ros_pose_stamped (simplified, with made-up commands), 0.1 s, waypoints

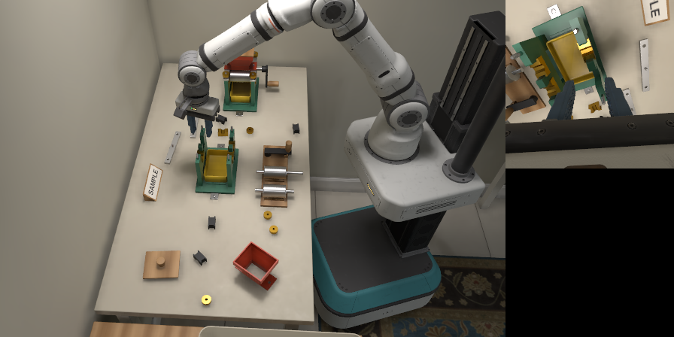R 612 -146 172, -1 0 -100, 83 -56 -1, 38. Base. Camera 711 798 1142, -16 -61 -77, -96 26 -1
pose: {position: {x: 0.6120, y: -0.1462, z: 0.1720}, orientation: {x: -0.883, y: -0.470, z: 0.002, w: 0.002}}
gripper: {position: 0.0383}
base: {forward: 0.0000, left: 0.0000, turn_left: 0.000}

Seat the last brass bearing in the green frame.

pose: {position: {x: 0.5665, y: -0.2143, z: 0.1551}, orientation: {x: -0.967, y: -0.254, z: 0.001, w: 0.002}}
base: {forward: 0.0006, left: 0.0000, turn_left: 0.000}
